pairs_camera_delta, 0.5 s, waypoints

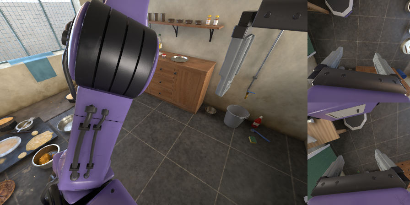R 139 -2 145, 0 78 63, -73 -43 53, 94. L -68 -178 467, 0 78 63, -73 -43 53, 94. Base. Camera 670, 0 -78 -63

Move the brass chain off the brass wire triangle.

R: position x=+1 y=+1 z=-1 | L: position x=+1 y=+0 z=-1 | base forward=+0 left=+0 turn_left=-10.7
